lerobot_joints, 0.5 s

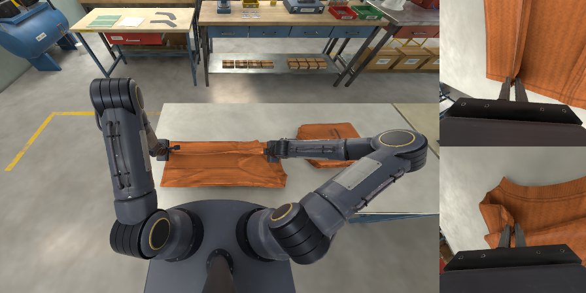R joints 50 55 39 119 -124 39 -9, 465 -272 827, 42 0 -91, -91 0 -42, 8. L joints -6 53 -33 115 -43 -18 -59, 475 293 824, 42 0 -91, -91 0 -42, 9. Torso joints 579. Base. Head 0 58. Camera 42 -1 1578, 53 0 -85, 0 -100 0
{"right_j1.pos": 49.9, "right_j2.pos": 55.5, "right_j3.pos": 38.8, "right_j4.pos": 118.7, "right_j5.pos": -123.9, "right_j6.pos": 39.2, "right_j7.pos": -8.7, "right_grip.pos": 8, "left_j1.pos": -6.3, "left_j2.pos": 52.9, "left_j3.pos": -33.5, "left_j4.pos": 115.4, "left_j5.pos": -42.8, "left_j6.pos": -17.5, "left_j7.pos": -58.6, "left_grip.pos": 9, "t1.pos": 579.0, "forward.pos": 0.0, "left.pos": 0.0, "turn_left.pos": 0.0, "pan.pos": 0.1, "tilt.pos": 58.0}

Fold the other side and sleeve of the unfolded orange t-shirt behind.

{"right_j1.pos": 49.9, "right_j2.pos": 55.1, "right_j3.pos": 38.9, "right_j4.pos": 119.1, "right_j5.pos": -123.8, "right_j6.pos": 39.2, "right_j7.pos": -8.6, "right_grip.pos": 18, "left_j1.pos": -6.4, "left_j2.pos": 52.8, "left_j3.pos": -33.9, "left_j4.pos": 115.8, "left_j5.pos": -42.6, "left_j6.pos": -18.2, "left_j7.pos": -58.8, "left_grip.pos": 18, "t1.pos": 579.1, "forward.pos": 0.1, "left.pos": 0.0, "turn_left.pos": 0.0, "pan.pos": 0.0, "tilt.pos": 57.9}
